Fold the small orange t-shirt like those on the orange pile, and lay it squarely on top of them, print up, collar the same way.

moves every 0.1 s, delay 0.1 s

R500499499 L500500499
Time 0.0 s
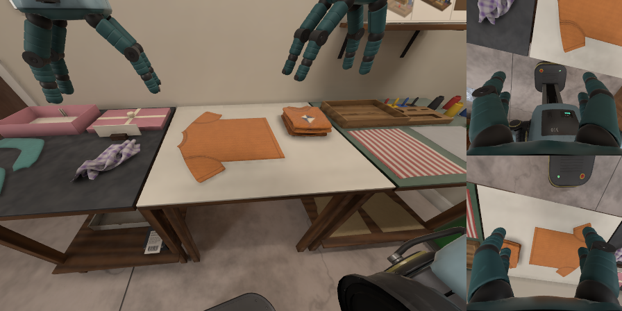C542 R541517325500600500404500470112t519434631i519566631m481566631r481434631e583497272 L451522313500600500596500530112t519566631i519434631m481434631r481566631e430495245 E483542

B504498497
B513491488
L500500500 B526483477
B537475468
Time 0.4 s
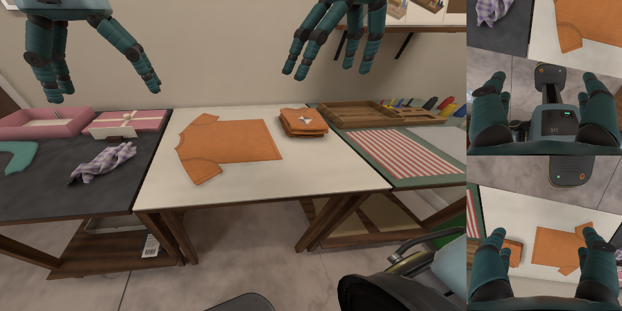C541 R541517325500600501404500470112t519434631i519566631m481566631r481434631e584498274 L451521313500600501596500529112t519566631i519434631m481434631r481566631e431496247 E483542

B544470461
B547467458
R501500498 B546468459
B541471463
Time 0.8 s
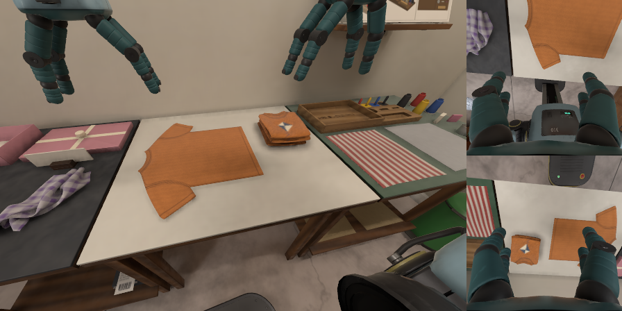C542 R541518325500600500404500470112t519434631i519566631m481566631r481434631e583497271 L451522313500600500596500529112t519566631i519434631m481434631r481566631e430495244 E483542

B533477470
B522485481
B509494492
hold
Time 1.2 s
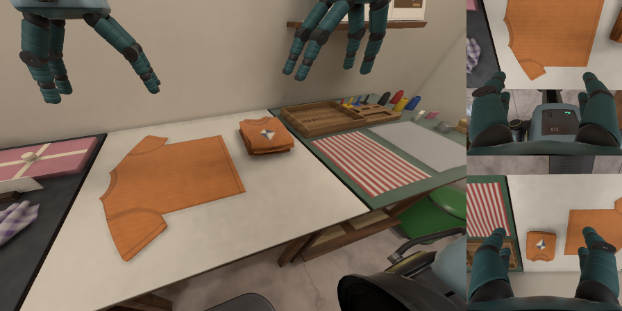C542 R540518324499600500404499470112t519434631i519566631m481566631r481434631e583497270 L450521312499600500596501529112t519566631i519434631m481434631r481566631e429495242 E483542

hold
hold
hold
hold
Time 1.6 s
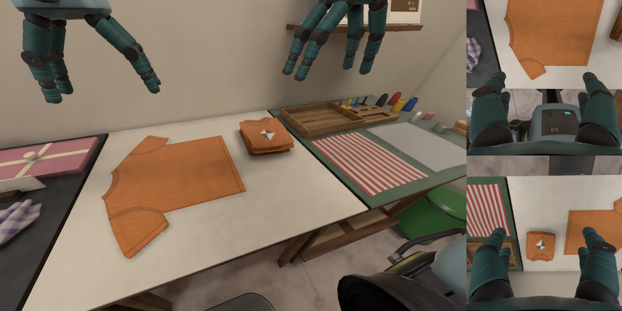C542 R541517325500600500404500470112t519434631i519566631m481566631r481434631e583498272 L451521313500600500596500529112t519566631i519434631m481434631r481566631e430495245 E483542

hold
L499499497
hold
hold
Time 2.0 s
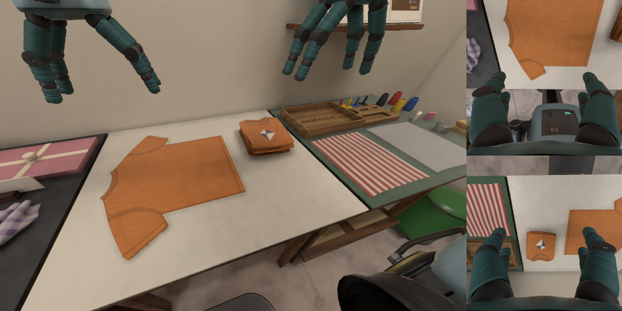C542 R541517325500600500404500470112t519434631i519566631m481566631r481434631e584498272 L451521313500600500596500529112t519566631i519434631m481434631r481566631e430495245 E483542

hold
R500498499 L500498499
R500493498e499494501 L500493498e500494501
R499486498e500487501 L500486498e500487501
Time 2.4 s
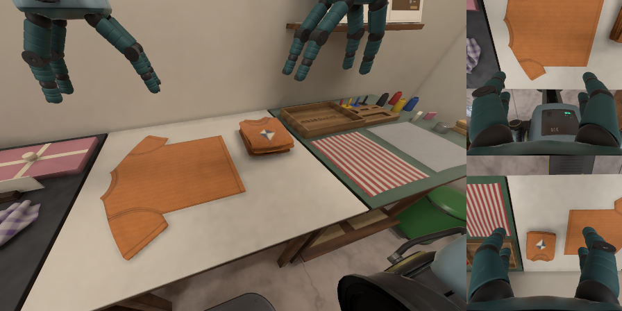C542 R541517325500600500404500470112t519434631i519566631m481566631r481434631e583497272 L451521313500600500596500529112t519566631i519434631m481434631r481566631e430495245 E483542

R499478498e499479501 L499479498e500479501
R499471499e497474501 L499472498e501476502
R500468499e496472501 L499468499e502474503
R500467499e497471501 L500467499e502474503
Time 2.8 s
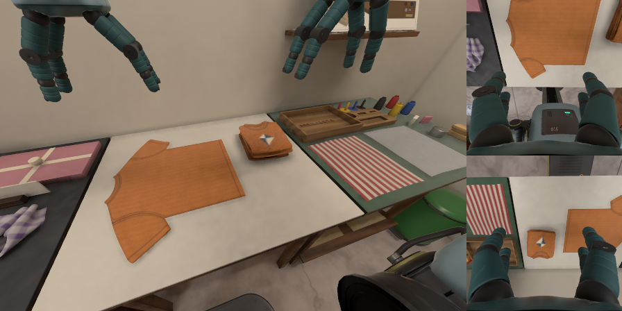C542 R541516325500600500404500470112t519434631i519566631m481566631r481434631e583497272 L451520312500600500596500529112t519566631i519434631m481434631r481566631e430495245 E483542

R500470499e498471501 L500469499e501473502
R499471499e499472501 L500471499e501472501
R499472498e500472501 L499472499e500472501
R499472498e500472501 L499473498e500472501
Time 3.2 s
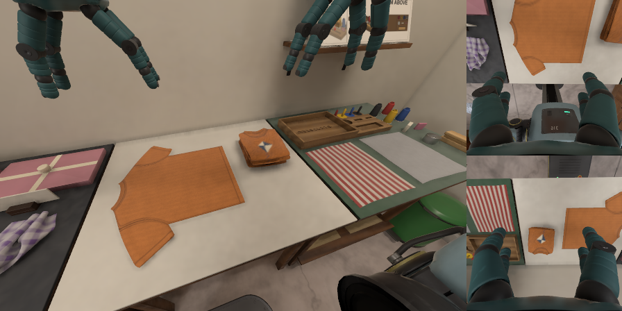C542 R541516325500600500404500470112t519434631i519566631m481566631r481434631e582497272 L451520313500600500596500529112t519566631i519434631m481434631r481566631e431496245 E483542

R500472498e500472500 L499473498e500473501
R500471499e499472500 L500472498e500473501
R500471499e499472501 L500472499e500473501
R499471499e499472501 L500472499e500473501
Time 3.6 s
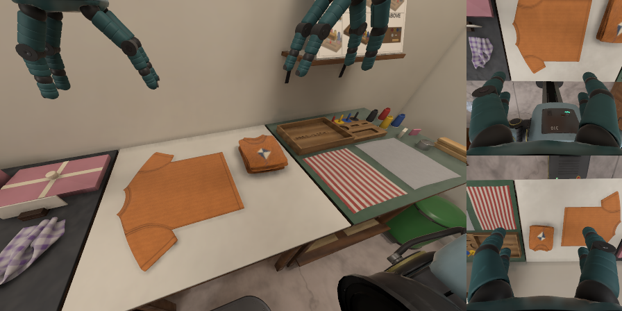C542 R541516325500600500404500470112t519434631i519566631m481566631r481434631e582497272 L451520313500600500596500529112t519566631i519434631m481434631r481566631e431496245 E483542

R499473498e500472501 L499473499e500473501
R499475498e501473501 L499474498e499473500
R500479498e504474500 L499479498e497472498
R500486499e503482501 L500486498e498480499
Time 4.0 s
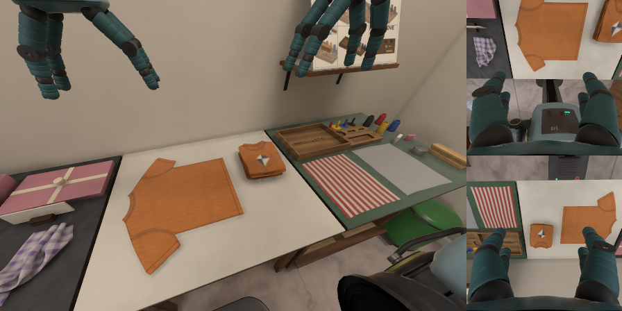C542 R541516324500600500404500470112t519434631i519566631m481566631r481434631e583497271 L451520313500600500596500529112t519566631i519434631m481434631r481566631e430495245 E483542

hold
hold
hold
hold
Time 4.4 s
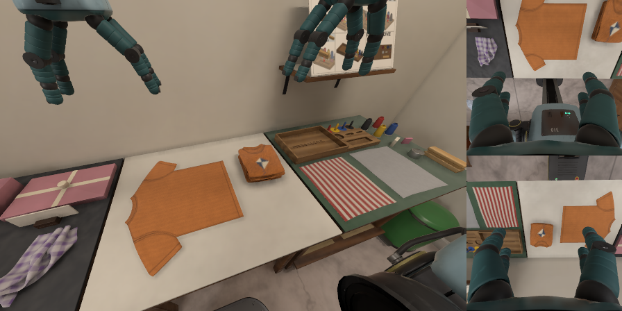C542 R541518325500600500404500470112t519434631i519566631m481566631r481434631e584498272 L451522313500600500596500529112t519566631i519434631m481434631r481566631e430495244 E483542

hold
E503503
E520518
E545540
R499499498 E564558
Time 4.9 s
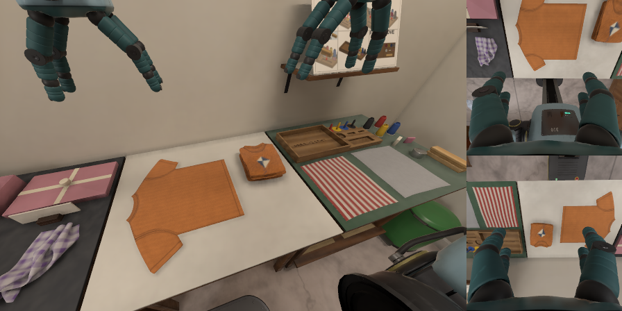C544 R545517323500600500403500474112t519434631i519566631m481566631r481434631e585497268 L454521315500600500597500525112t519566631i519434631m481434631r481566631e431494248 E485544

E564558
E544539
hold
hold
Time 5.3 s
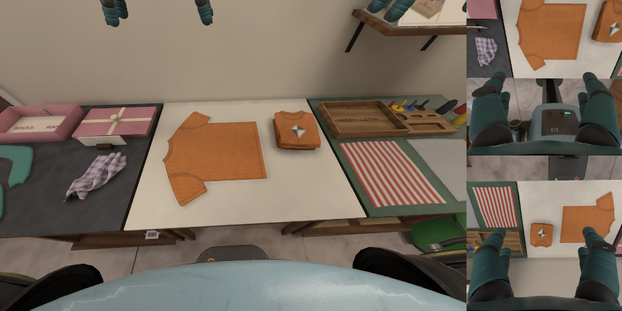C556 R566512312500600500400500499112t519434631i519566631m481566631r481434631e592492249 L477516326500600500600500501112t519566631i519434631m481434631r481566631e437490266 E499556

hold
hold
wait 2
R498503499500498500500t500507500i500493500m500493500r500507500 L498503498500497500500t500493500i500507500m500507500r500493500
R496508499500496500500t500512500i500488500m500488500r500512500e506505503 L498508496500495500500t500488500i500512500m500512500r500488500
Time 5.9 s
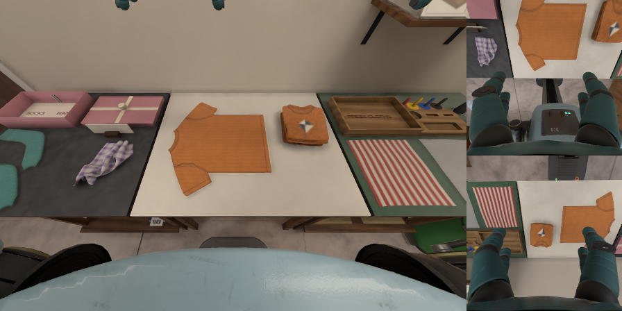C557 R568512311500600500400500500112t519434631i519566631m481566631r481434631e593492248 L478516327500600500600500500112t519566631i519434631m481434631r481566631e438490268 E500557

R494513499500494500500t500511500i500489500m500489500r500511500e510507505 L498512495500492500500t500488500i500512500m500512500r500488500e488500499
R492515499500493500500t500511499i500489499m500489499r500511499e511508506 L498515494500491500500t500489500i500511500m500511500r500489500e486501500
R491517499500492500500t500511500i500489500m500489500r500511500e510507504 L497517494500489500500t500489500i500511500m500511500r500489500e483502501
R491519500500491500500t500511500i500489500m500489500r500511500e509507503 L497519494500488500500t500489500i500511500m500511500r500489500e482503502
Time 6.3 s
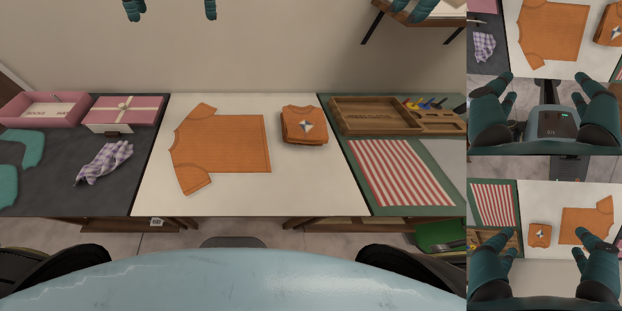C557 R566516311500600500400500494086t519449631i519552631m481552631r481448631e596494249 L478520325500600500600500509086t519551631i519448631m481448631r481552631e434490267 E500557

R490521499500490500500t500512500i500488500m500488500r500512500 L497520493500487500500t500489500i500511500m500511500r500489500e481504502
R489522500500489500500t500512500i500489500m500489500r500511500 L497521492500486500500t500489500i500511500m500511500r500489500e480506503
R489524499500489500500t500512500i500489500m500489500r500511500 L496523491500484500500t500489500i500511500m500511500r500489500e480507503
R489525500500488501500t500512500i500488500m500488500r500512500 L496525491500484500500t500488500i500511500m500511500r500489500e480508504
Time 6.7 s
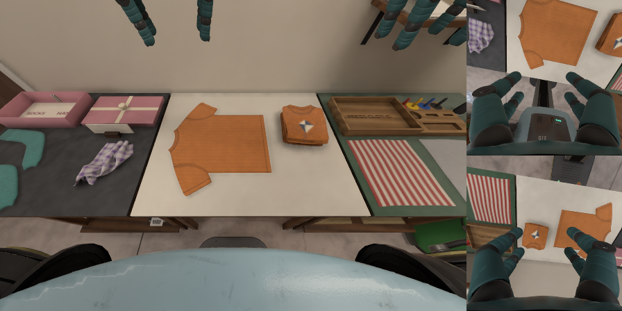C557 R563523312500600500402500482058t519464631i519539631m481539631r481461631e598496250 L477527324499600500597501523060t519537631i519461631m481461631r481539631e427491267 E500557

R488527500500488501500t500511500i500488500m500488500r500512500 L496526491500483500500t500488500i500512500m500512500r500488500e480508504
R487528500500487501500t500505500i500489500m500489500r500511500 L497527491500482499500t500494500i500511500m500511500r500488500e480509505
R487530499500487500500t500504500i500494500m500494500r500506500 L497528490500481499500t500495500i500506500m500506500r500494500e480509506
R486530499501486500500t500504499i500495499m500495499r500505499 L496530490500481500500t500498499i500502499m500502499r500498499e481510506
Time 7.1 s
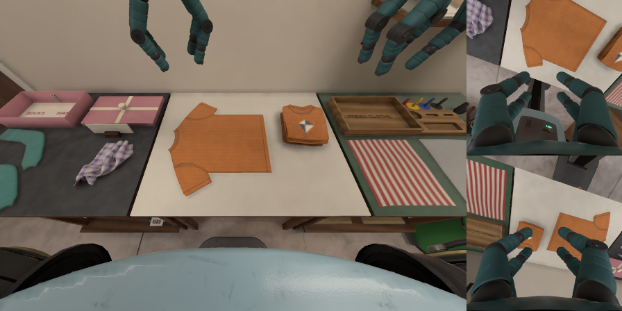C557 R559532312500600500405500469035t519475631i519526632m481526632r481474632e601498251 L476536321500600501591500542035t519525631i519473632m481473632r481526632e421494269 E500557

R486531500501485500500t500512497i500484495m500484495r500516495 L496530490500481500500t500492498i500510497m500510497r500491497e482511506
R486532500500485500500t500501500i500499500m500499500r500501500 L496531490500480500500t500499500i500502500m500502500r500498500e483512506
R486533500500485501500t500497501 L496532490500479500500e485510504
R485534500500485501500 L496532489500479500500t500503501i500498501m500498501r500502501e486509504
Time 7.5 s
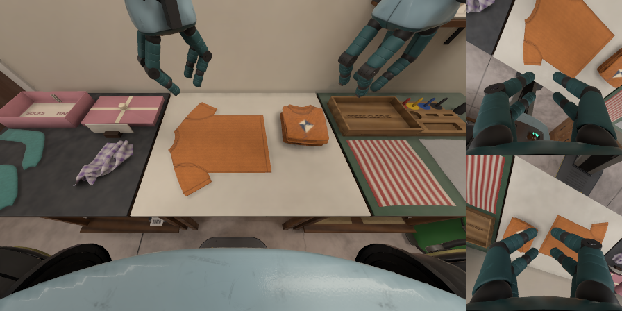C557 R555543313501600500411500454021t519481630i519518630m481518630r481482630e602500254 L475546318500600501579500561026t519521631i519479630m481479630r481521630e415497270 E500557

R485534500500484501500 L496533489499479500500e487510504
R485535500500484500500 L496533489499479500500e488508503
R485535500500484500500 L496534489500478500500e491506501
R485535500501484500500 L496534489500478500500e490507502
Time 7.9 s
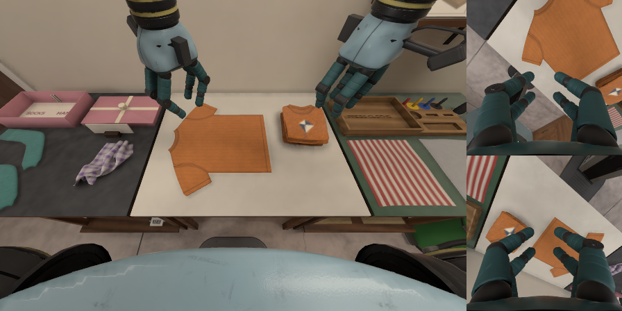C557 R550554313500600500421500439029t519477631i519523631m481523631r481477631e602502258 L474557315500600500562500578029t519523631i519477631m481477631r481523631e411499271 E500557

R485535500501484500500 L496534488500478500500e490510505
R485535499500483501500 L496534488500478500500
R485535500500483501500e500512521 L496534489500478500500
R485535500500484501500e500515523 L496534489500478500500
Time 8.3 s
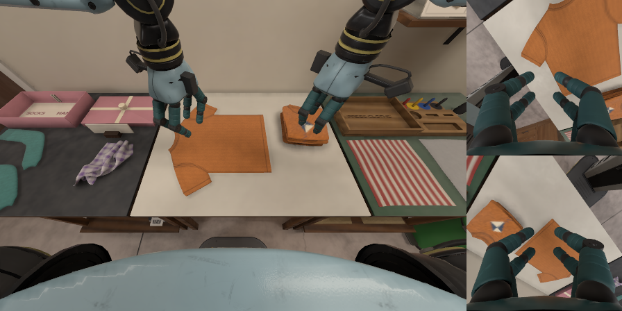C557 R545566313500600500434500425030t519477631i519523631m481523631r481477631e601504263 L473568312499600500541500591029t519523631i519477631m481477631r481523631e408502272 E500557

R485535500501484500500e498514522 L496533489500478500500e495506504
R485535500501484500500e495511520 L496533489500479500500e494510507
R485534499500484501500e495513521 L496532489500479499500e495510507
R485533499500485501500e496516522 L496532490500479499500e498507506
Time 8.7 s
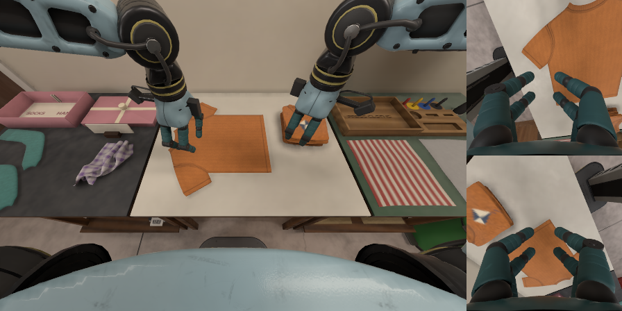C557 R540578314501600500449500414030t519477631i519523631m481523631r481477631e600508270 L472579309499600500517500599029t519523631i519477631m481477631r481523631e407504273 E500557

R486532500500485501500e495516522 L497531490500480500500e498508507
R487532500501486500500e493513521 L497530490500480500500e497511510
R487531500501486500500 L497529490500481500500e498511510
R487530500501486500500 L497529490500481500500e497512510
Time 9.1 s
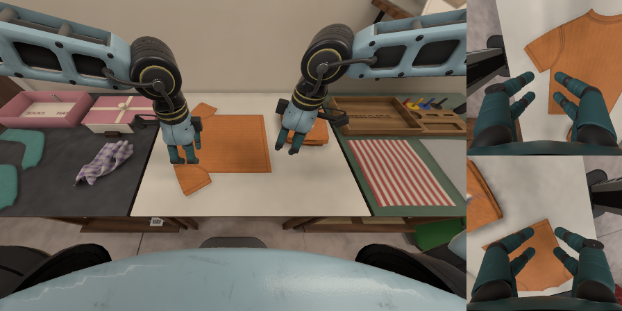C557 R536589314500600500464500407030t519477631i519523631m481523631r481477631e598513277 L471590306500600500494500600029t519523631i519477631m481477631r481523631e406507276 E500557

R487529500500487501500 L497528491500482500500e496514511
R488528500500487501500 L497527491500483500500e495517512
R489526500500488501500 L497525491500484500500e493519512
R490525500500488500500 L497524492500484500500e494521512
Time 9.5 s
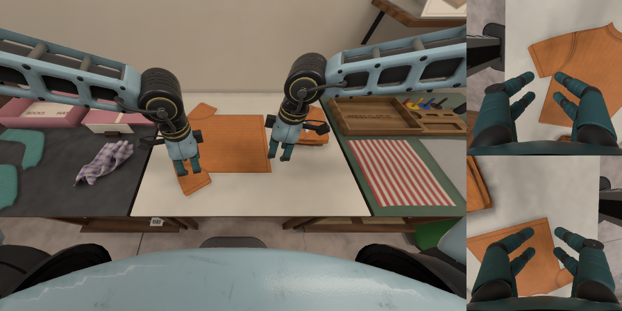C557 R532598315500600500478500402030t519477631i519523631m481523631r481477631e594516283 L470599303500600500474500597029t519523631i519477631m481477631r481523631e405512279 E500557

R490523500501489500500 L497522492500485500500e492520510
R491522500501490500500e493515514 L498521493500486500500e496517509
R492520499501491500500e497519513 L498519493500488500500e497514508
R493518499500492501500e499522513 L499517494501489500500e498512507
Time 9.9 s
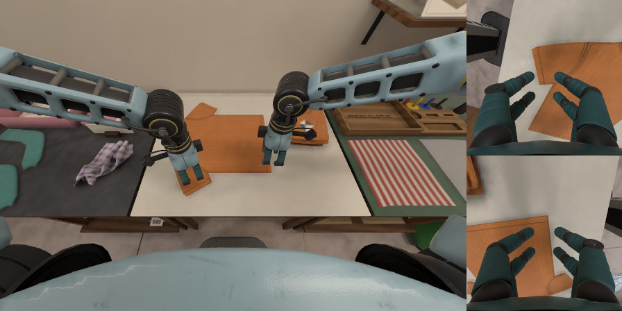C557 R529606315501600500491500400030t519477631i519523631m481523631r481477631e592520287 L469607301500600500458500591029t519523631i519477631m481477631r481523631e403517282 E500557

R493516500500493501500e500521511 L499515494501490500500e497512506
R494514500500494501500e500519509 L499513495500491500500e497512506
R496509499e500514506 L499509496
hold
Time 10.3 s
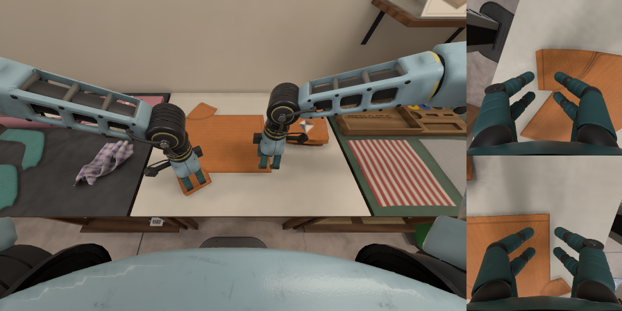C557 R526612315500600500499500400030t519477631i519523631m481523631r481477631e592526290 L468612299500600500448500586029t519523631i519477631m481477631r481523631e403521284 E500557

R500501499501499500500
hold
R500500499
hold
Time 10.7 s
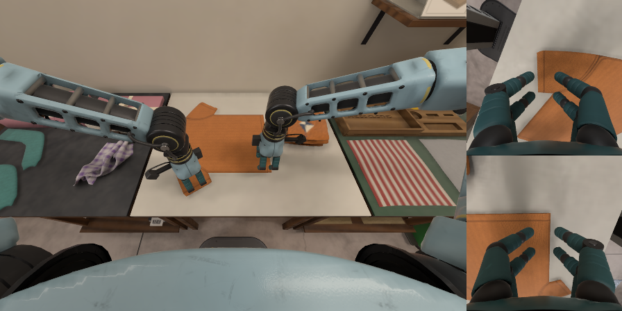C557 R526612315500600500500500400030t519477631i519523631m481523631r481477631e592526290 L468612299500600500447500585029t519523631i519477631m481477631r481523631e402522284 E500557

R500501499 L500501499
R500503499 L500503499
R501506499 L500506499
R501509499 L500509499e500508505
R502511499e500509504 L501511499e499512506
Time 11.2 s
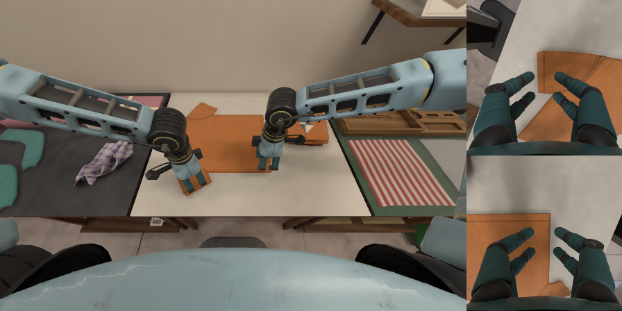C557 R526614315500600500500500400030t519477631i519523631m481523631r481477631e591527291 L468614299500600500447500585029t519523631i519477631m481477631r481523631e403522285 E500557

R502512499e501510504 L501513499e499515507
R502512499 L501514499e500515507
R502509499 L501514499e501511506
R502506499 L501511498
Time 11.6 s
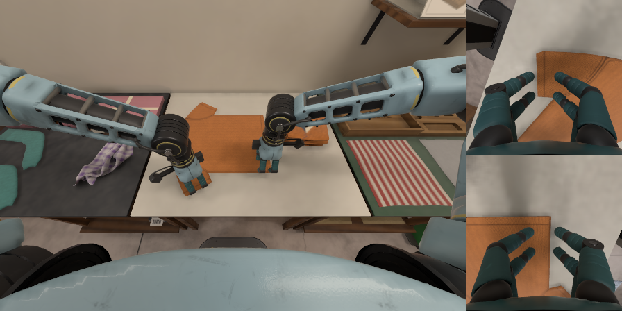C557 R527618315500600500500500400030t519477631i519523631m481523631r481477631e592530292 L469618299500600500447500585029t519523631i519477631m481477631r481523631e403527287 E500557

hold
hold
L500501499
hold
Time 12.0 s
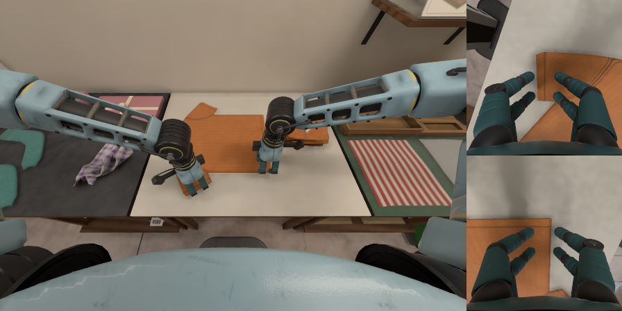C557 R527619315500600500500500400030t519477631i519523631m481523631r481477631e592530292 L469620299500600500447500585029t519523631i519477631m481477631r481523631e403528288 E500557

hold
hold
hold
R500499498
L500499499
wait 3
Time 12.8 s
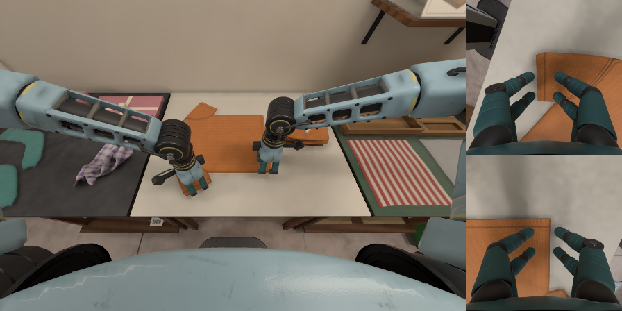C557 R527619315500600500500500400030t519477631i519523631m481523631r481477631e592530292 L469620299500600500447500585029t519523631i519477631m481477631r481523631e403528288 E500557

R500500499 L500500499
R500501499 L500501499
R500502499 L500502499
R501502499 L500503499
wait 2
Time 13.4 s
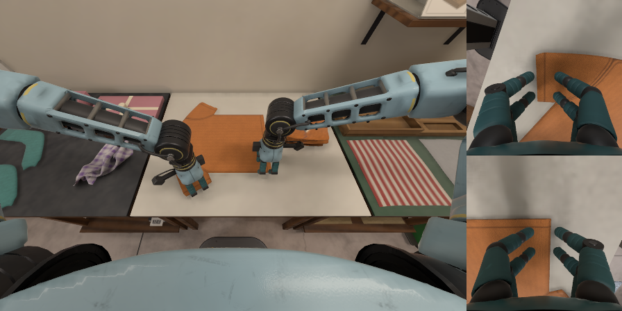C557 R527619315500600500500500400030t519477631i519523631m481523631r481477631e592530292 L469621299500600500447500585029t519523631i519477631m481477631r481523631e403528288 E500557

hold
R500500499
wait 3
R499494499
R499487499
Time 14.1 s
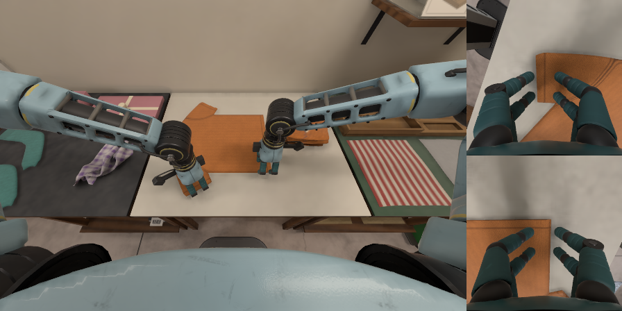C557 R527619315500600500500500400030t519477631i519523631m481523631r481477631e592530292 L469621299500600500447500585029t519523631i519477631m481477631r481523631e403528288 E500557

R500479499
R500473499
R500469500
R500467500
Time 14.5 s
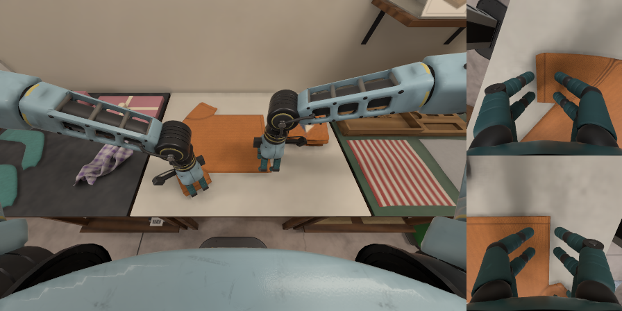C557 R527611315500600501500501400030t519477631i519523631m481523631r481477631e593526290 L469621299500600500447500585029t519523631i519477631m481477631r481523631e403528288 E500557

R500467500
R500468499
R500472499
R500477499499499500500
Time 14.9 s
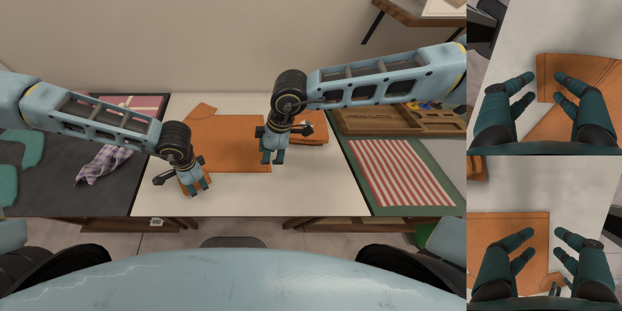C557 R527601315500600501500501400030t519477631i519523631m481523631r481477631e594522287 L469621299500600500447500585029t519523631i519477631m481477631r481523631e403528288 E500557

R500485500
hold
R500497499
hold
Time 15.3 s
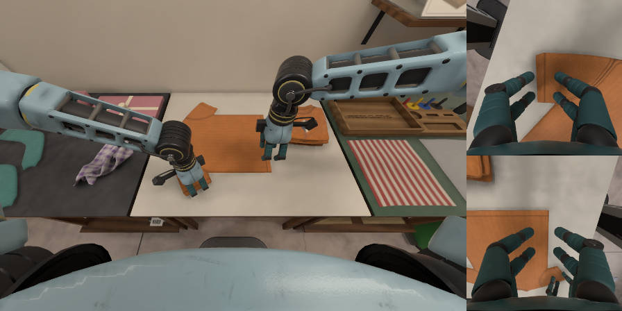C557 R527598315500600500501500400030t519477631i519523631m481523631r481477631e595521286 L469621299500600500447500585029t519523631i519477631m481477631r481523631e403528288 E500557

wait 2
R501499499
R504499501501501500500
R510497504502502500500
R517494508503504499500
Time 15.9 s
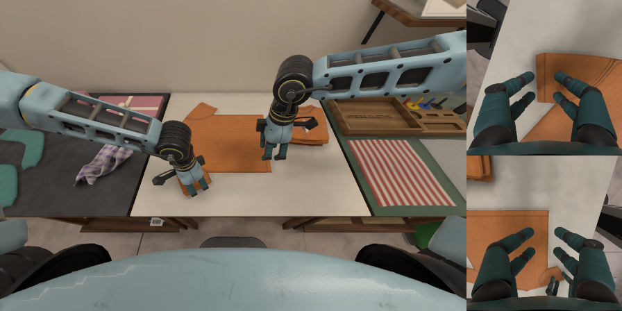C557 R528597315500600500500500400030t519477631i519523631m481523631r481477631e596521285 L469621299500600500447500585029t519523631i519477631m481477631r481523631e403528288 E500557

R526491512503506499500e513493486
R535488515504508499500e516489479
R542484516505510500500e520486472
R549481516507511501500e523487466
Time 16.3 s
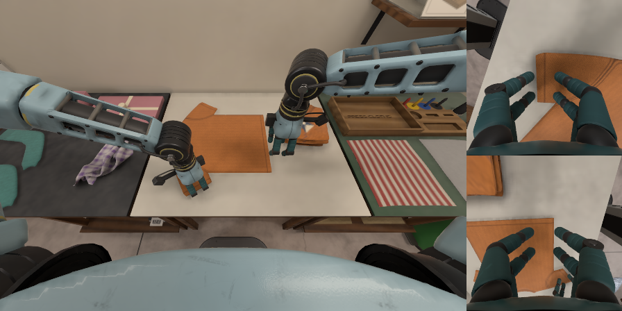C557 R537595320500600504493504400030t519477631i519523631m481523631r481477631e601518279 L469621299500600500447500585029t519523631i519477631m481477631r481523631e403528288 E500557

R554479515507513502500e526489461
R557477513508514504500e528494456
R558477510508514507500e530499452
R556478506508514510500e531506449
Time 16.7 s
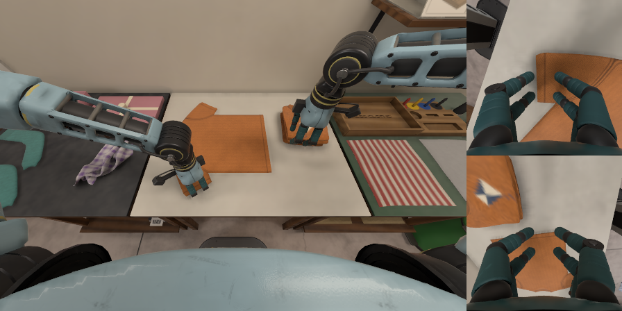C557 R554588325498599512479511403030t519477631i519523631m481523631r481477631e610516265 L469621299500600500447500585029t519523631i519477631m481477631r481523631e403528288 E500557

R551481502508513514500e531515448
R543485499508511517500e529524450
R531489497509508520500e527534454
R517493497509504523500e524543461
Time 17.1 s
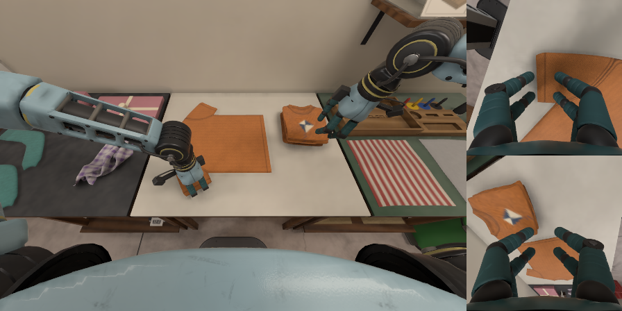C557 R570582326484596522463515408030t519477631i519523631m481523631r481477631e621523248 L469621299500600500447500585029t519523631i519477631m481477631r481523631e403528288 E500557

R505500497507503524500e520550472
R496509497503505524500e515555484 L500500499
R486517497497505523500e511556495
R472522497494503521500e505557509
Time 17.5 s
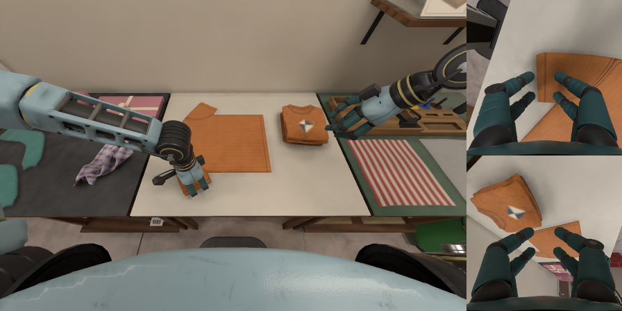C557 R572582326460587530455510411030t519477631i519523631m481523631r481477631e626540240 L469621299500600500447500585029t519523631i519477631m481477631r481523631e403528289 E500557

R456522497492498518500e500561523
R442520496491493515500e495550534
R430515495492488511500e489540545
R424511492492484506500e484526553
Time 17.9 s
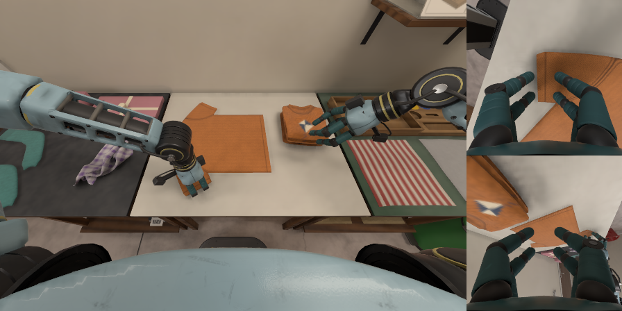C557 R558589325442579522456492411030t519477631i519523631m481523631r481477631e626557249 L469621299500600500447500585029t519523631i519477631m481477631r481523631e403528289 E500557

R423509488493481501500e479515558
R427508483495480496500e475503559
R435509480497480491500e473490557
R446510479498480486500e471482554
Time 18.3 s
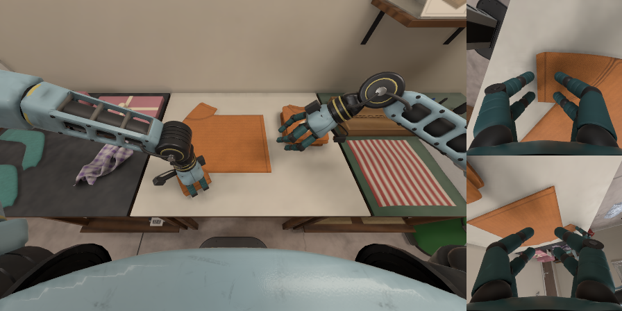C557 R534593321439579503475485404030t519477631i519523631m481523631r481477631e619560267 L469622299500600500447500585029t519523631i519477631m481477631r481523631e403528288 E500557

R458512479500482482500e471472548
R471514482502484479500e470466543
R483515485503487477500e470461535
R494515490504490476500e472460528
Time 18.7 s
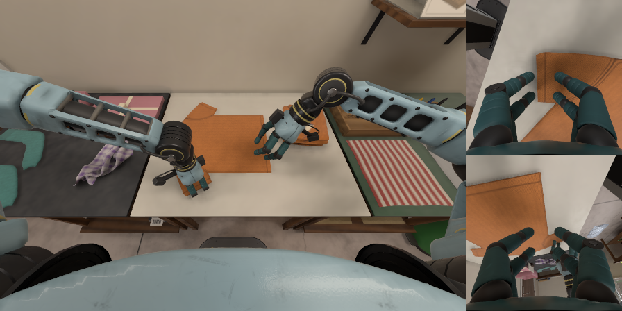C557 R521597315456589492492487401030t519477631i519523631m481523631r481477631e609551282 L469622299500600500447500585029t519523631i519477631m481477631r481523631e404528288 E500557

R502513494505492477500e473461522
R509511498506494478500e475462516
R513509501506496480500e478465511
R515507503506497482500e480470508
